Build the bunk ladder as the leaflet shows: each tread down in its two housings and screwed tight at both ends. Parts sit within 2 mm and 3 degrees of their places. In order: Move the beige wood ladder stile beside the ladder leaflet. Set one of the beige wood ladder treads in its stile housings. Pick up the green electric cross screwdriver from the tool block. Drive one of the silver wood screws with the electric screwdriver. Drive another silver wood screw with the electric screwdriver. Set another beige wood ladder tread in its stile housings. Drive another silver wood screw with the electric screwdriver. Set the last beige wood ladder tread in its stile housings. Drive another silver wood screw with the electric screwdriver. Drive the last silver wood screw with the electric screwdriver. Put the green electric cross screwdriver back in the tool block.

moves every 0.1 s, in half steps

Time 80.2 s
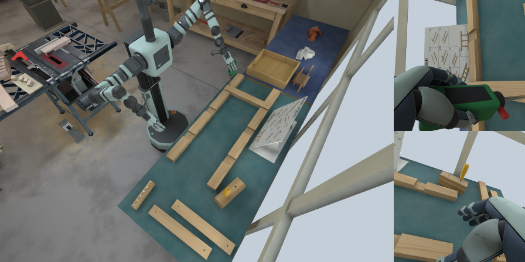C557 R443724411538589525555500417080t513493604i518586605m503586605r489586602e352700443 L562736543546589508474505596036t510480606i522432606m504430607r489409602e511658620

hold
hold
L498498500
L498498498
L500500498
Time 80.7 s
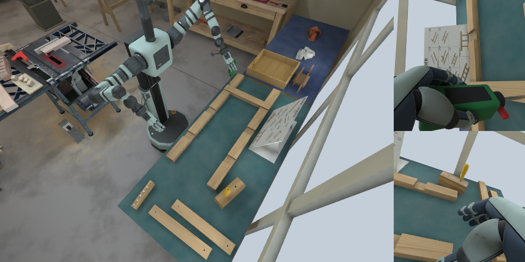C557 R443724411538589525555499417080t513493604i518586605m503586605r489586602e352700443 L562736543546589508474505596036t510480606i522432606m504430607r489409602e511658620

L500502498
L498506500
L498508502
hold
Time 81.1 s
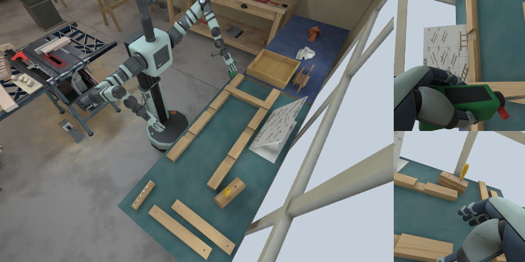C557 R443724411538589525555499417080t513493604i518586605m503586605r489586602e352700443 L562738543546588508474505596036t510480606i522432606m504430607r489409602e512659619

hold
hold
L496510503
L497522505
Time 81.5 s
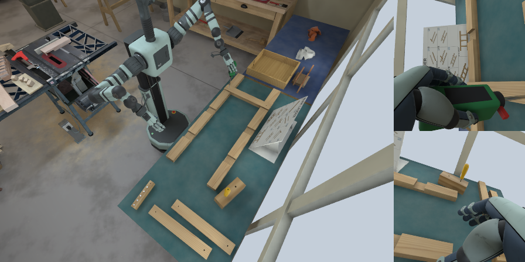C557 R443724411538589525555499417080t513493604i518586605m503586605r489586602e352700443 L562739543546588508474505596036t510480606i522432606m504430607r489409602e513659619

L497526507498500500500
L499522506
L497516505
L496510503
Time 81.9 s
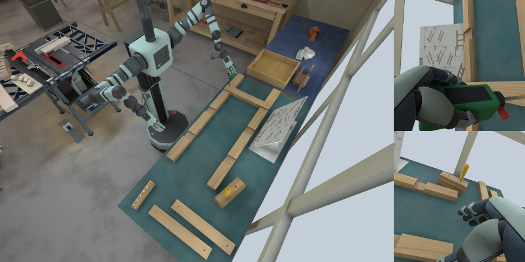C557 R443724411538589525555500417080t513493604i518586605m503586605r489586602e352700443 L562744543546589507474506596036t510480606i522432606m504430607r489409602e515662619

L496506501
L498506500
L498506502
Lt507465487r501503501
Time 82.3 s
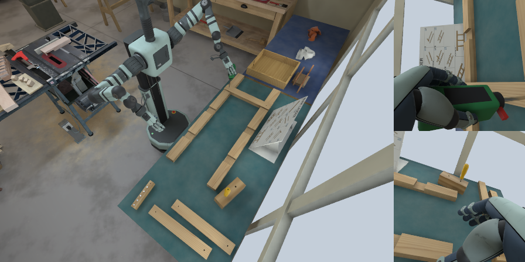C557 R443724411538589525555499417080t513493604i518586605m503586605r489586602e352700443 L562745543546588507474506596036t509480606i522432606m504430607r489408602e515663618

Lr501504501
Lt508465487r501505502
Lt506465487
Lr501501501
